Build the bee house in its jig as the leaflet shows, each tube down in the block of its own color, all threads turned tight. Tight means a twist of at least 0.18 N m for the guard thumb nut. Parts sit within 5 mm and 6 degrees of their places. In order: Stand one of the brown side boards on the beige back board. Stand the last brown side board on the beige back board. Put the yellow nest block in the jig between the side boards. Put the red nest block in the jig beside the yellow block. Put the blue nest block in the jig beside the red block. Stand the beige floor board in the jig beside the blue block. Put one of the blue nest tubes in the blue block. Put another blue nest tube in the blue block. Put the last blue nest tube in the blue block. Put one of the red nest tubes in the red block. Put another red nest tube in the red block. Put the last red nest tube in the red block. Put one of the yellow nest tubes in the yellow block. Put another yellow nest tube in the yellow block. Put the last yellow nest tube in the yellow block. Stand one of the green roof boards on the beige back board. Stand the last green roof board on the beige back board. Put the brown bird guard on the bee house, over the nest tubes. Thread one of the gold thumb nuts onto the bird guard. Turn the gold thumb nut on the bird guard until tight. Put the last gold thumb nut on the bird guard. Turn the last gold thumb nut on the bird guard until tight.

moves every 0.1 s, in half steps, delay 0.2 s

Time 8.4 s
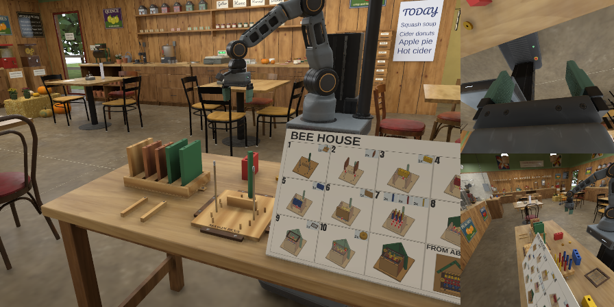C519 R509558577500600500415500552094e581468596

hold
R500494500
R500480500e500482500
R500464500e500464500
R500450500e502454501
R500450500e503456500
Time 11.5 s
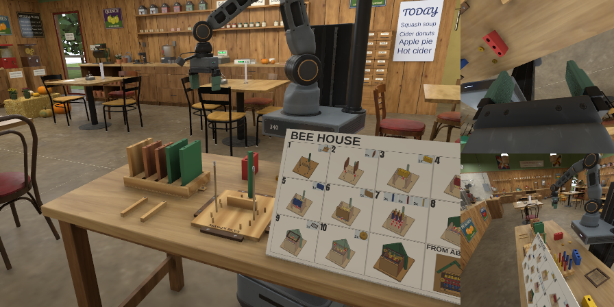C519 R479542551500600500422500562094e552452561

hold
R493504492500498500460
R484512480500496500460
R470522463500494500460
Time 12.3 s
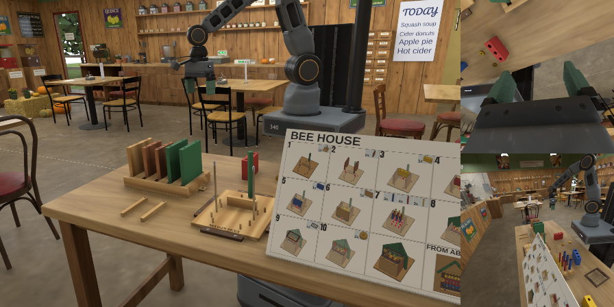C519 R472547542500600500419500558077e541456557

R439546425499488502500
R438546427499488502500
R440546428500488500500
R445544435498488499500
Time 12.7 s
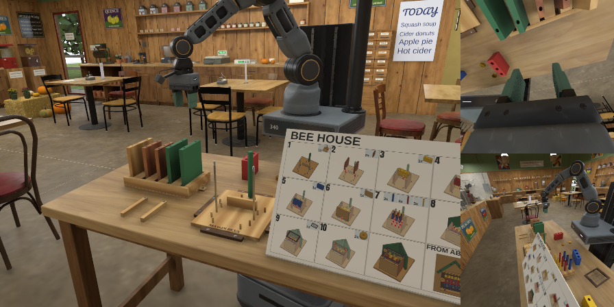C519 R459556527500600500414500551042e527465548

R451540443497490501500
R461534455499492502500
R473528467
R484520480499496502500
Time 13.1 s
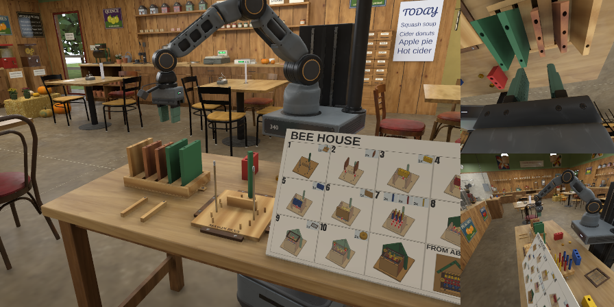C519 R448565514500600500410501544036e516477541

R491516488
R496510495
R498508499
hold
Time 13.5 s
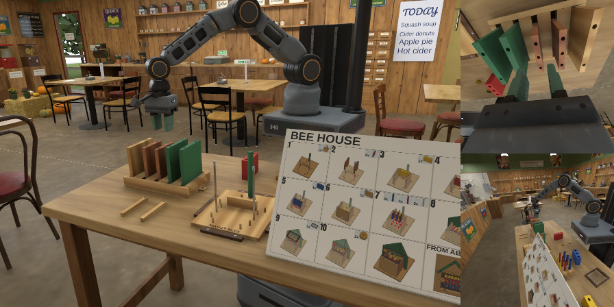C519 R445569510500600500409500542036e514480539

hold
hold
R500512500
R499530502
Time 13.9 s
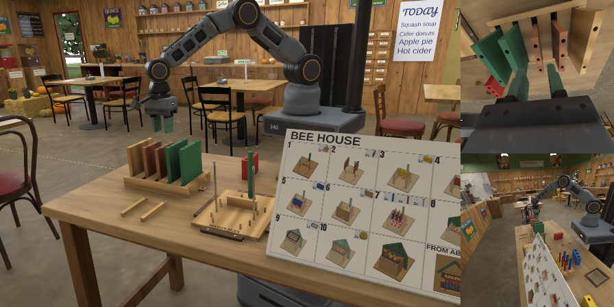C519 R445570510500600499409500542036e514480539

R499552502
R499564502
R499566502
R499556502
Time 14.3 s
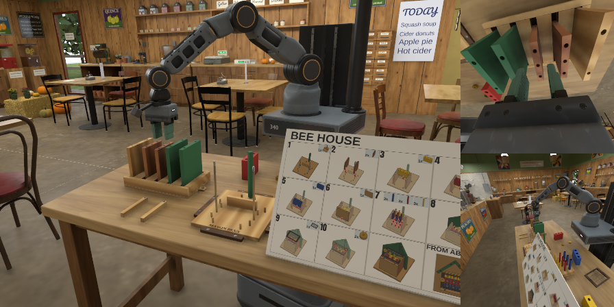C519 R445579510500600500409500542036e511485538

R500542500
R500528500500500500500
R500516500
hold
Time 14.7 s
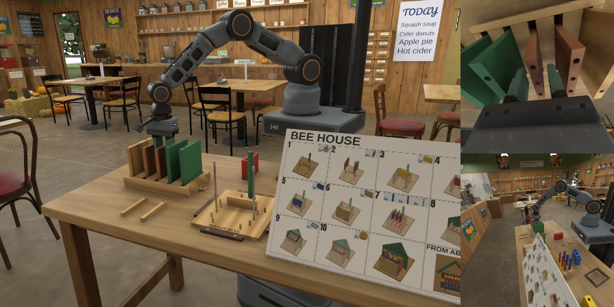C519 R444588510500600500409500542036e508489537

hold
R500498500500500500472
hold
hold
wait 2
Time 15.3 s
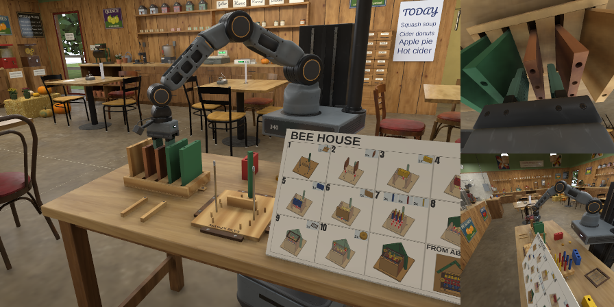C519 R444589510500600500409500542036e508490537

hold
hold
hold
hold
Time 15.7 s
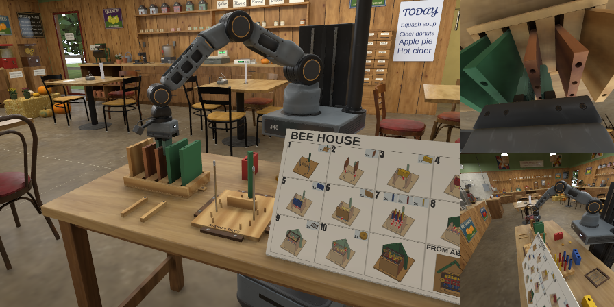C519 R444589510500600500409500542013e508490537

hold
R500488500
R500472500
R500456500
R500444500
R500432500
R500420500
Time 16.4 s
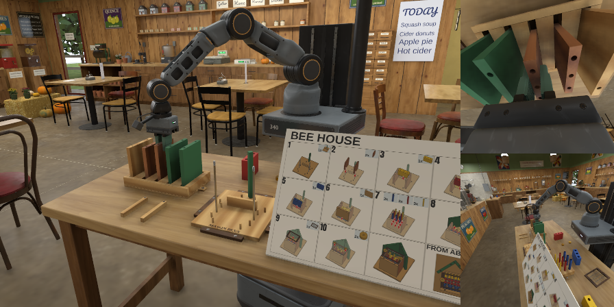C519 R444583510500600500409500542013e510486538

R498404499
R499392497
R507386492
R515390485
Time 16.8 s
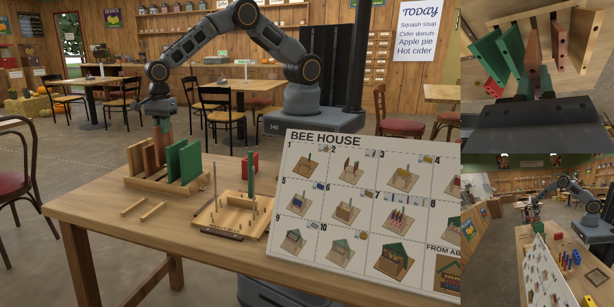C519 R444565510500600499409500542013e516478540

R530396471
R544410458
R561432440
R571458430
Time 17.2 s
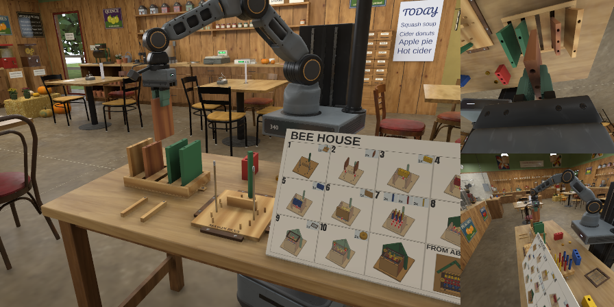C519 R448545507500600499409500542013e521472541

R579482423
R583498420
R583508420
R581510419
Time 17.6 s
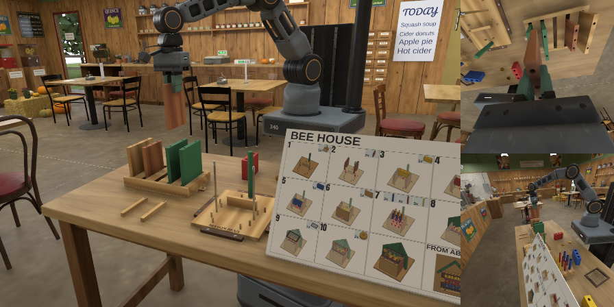C519 R462535493500600500409500542013e531466538

R581512419
R582512422
R582512422
R582512422
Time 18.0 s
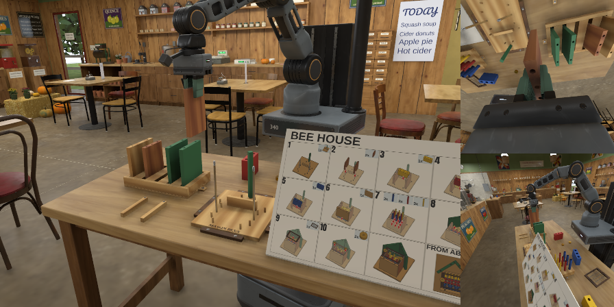C519 R481537474500600500409500542013e540464531

R581512419
R581514419
R578516425
R573516431
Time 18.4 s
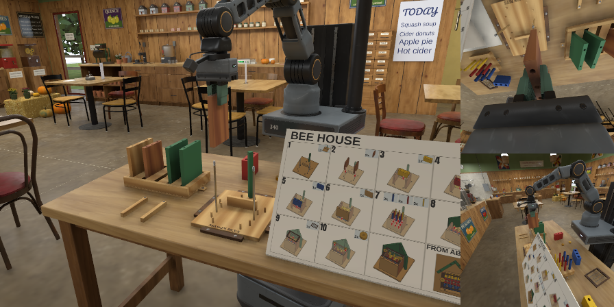C519 R496539460500600500409500542013e544465525

R562514443
R545514456
R529512473
R519510483
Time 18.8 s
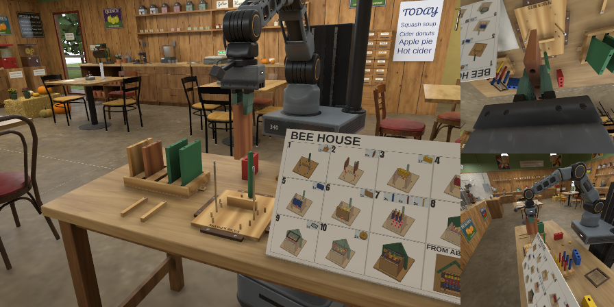C519 R513543444500600500409500542013e548470516

R510508490
R505506496
hold
hold
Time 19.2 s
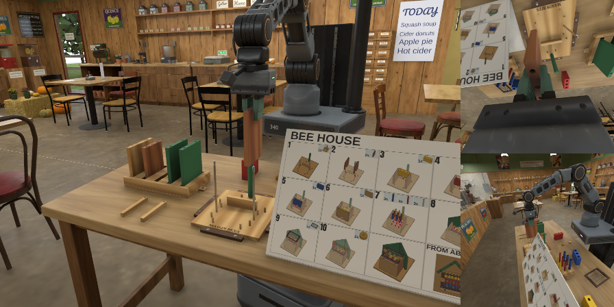C519 R516545441500600500409500542013e549471514

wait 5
R500502500
R498506499
R499510497
R499510497
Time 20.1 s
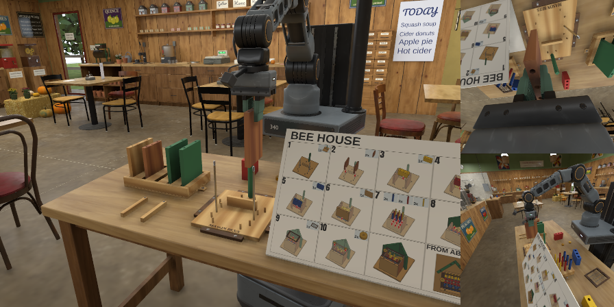C519 R516546441500600500409500542013e549471514

R501510498
R500510500
R500510500
R500510500
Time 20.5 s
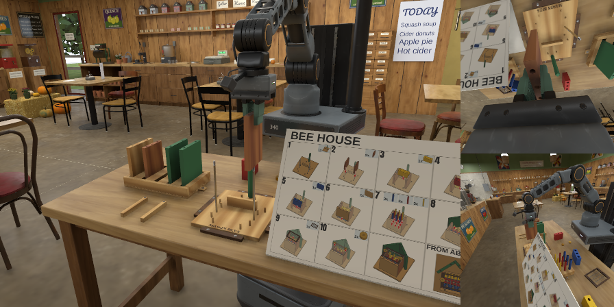C519 R516548440500600500409500542013e549472513

hold
hold
R499500502
hold
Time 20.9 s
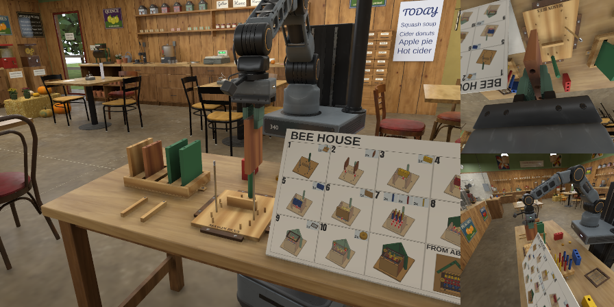C519 R516550440500600500409500542013e549472513

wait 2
R500512500
R500528500
R500554500
R500572500
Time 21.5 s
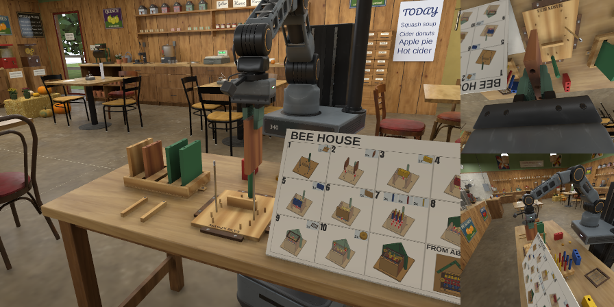C519 R516550440500600500409500542013e548472513

R500584500
R500586500
R502586501
R502578501
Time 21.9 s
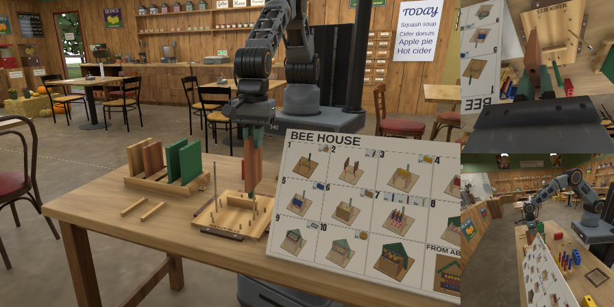C519 R516564440500600500409500542013e547477509

R500562500
R500544500
R500530500
R499524502
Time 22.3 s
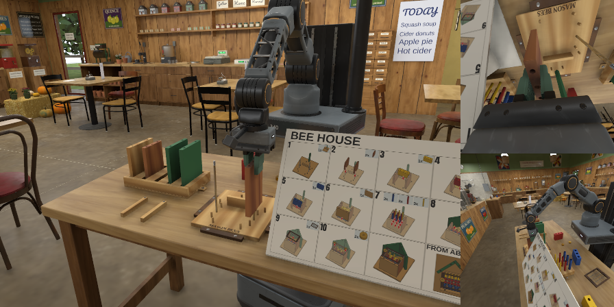C519 R516582440500600500409500542013e544485503

R499520502
R500516500500500500510
R500508500500500500509
hold
